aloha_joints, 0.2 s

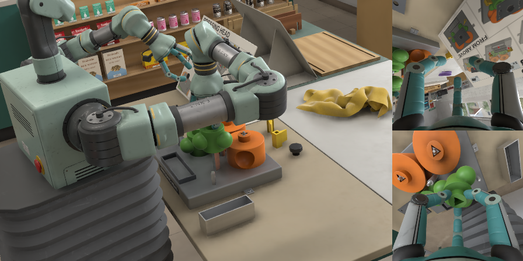R joints 91 21 -78 113 -129 127 27, 413 -48 192, -1 -1 -100, -94 -34 2, 28, tips 0 -21 145, 19 11 145, -20 12 145. L joints 62 62 -46 115 -127 86 81, 547 280 210, 53 -37 -76, 51 86 -6, 51, tips 0 33 146, 29 -17 147, -29 -17 147. Torso joints 356. Base. Camera -327 -1272 950, 43 77 -48, 83 -54 -12
[1.079, 1.090, -0.796, 1.999, -2.224, 1.506, 1.416, 0.36, 0.000, 0.033, 0.146, 0.029, -0.017, 0.147, -0.029, -0.017, 0.147, 1.589, 0.368, -1.355, 1.967, -2.248, 2.222, 0.476, 0.20, 0.000, -0.021, 0.145, 0.019, 0.011, 0.145, -0.020, 0.012, 0.145, 0.356, 0.000, 0.000, 0.000]

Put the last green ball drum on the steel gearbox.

[1.079, 1.090, -0.797, 1.999, -2.224, 1.506, 1.416, 0.36, 0.000, 0.033, 0.146, 0.029, -0.017, 0.147, -0.029, -0.017, 0.147, 1.556, 0.372, -1.370, 1.980, -2.272, 2.199, 0.492, 0.10, 0.000, 0.007, 0.127, -0.018, -0.010, 0.115, 0.017, -0.010, 0.115, 0.356, 0.000, 0.000, 0.000]
